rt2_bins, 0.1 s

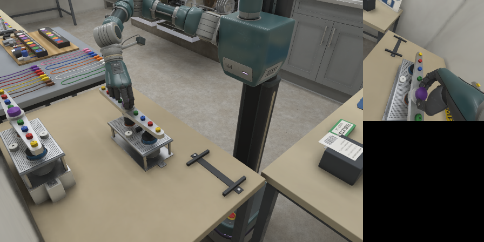R 477 -144 963, -1 0 -100, 36 93 -1, 27, tips 14 26 124, 24 67 125, 6 68 125, -10 41 59, -21 40 54. Base. Camera 834 558 1458, -52 -61 -60, -76 65 -1

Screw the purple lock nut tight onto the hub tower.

0 128 128 128 128 128 99 223 129 129 127 128 128 128 128 128 127 128 129 127 128 128 128 128 128 128
